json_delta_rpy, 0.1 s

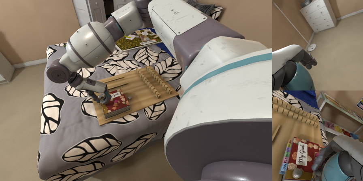R 591 -358 780, -1 -1 -100, -84 -54 2, 11, tips 21 41 153, 33 72 154, 9 73 155. L 788 338 1074, 0 0 -100, -100 0 0, 119, tips 22 14 152, 30 -130 154, 6 -130 154. Base. Head -60 45. Camera 202 -70 1296, 35 -61 -71, -87 -50 0

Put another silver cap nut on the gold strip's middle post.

{"right": {"position": {"x": 0.0, "y": 0.0, "z": -1.3}, "grip": 0.00}}
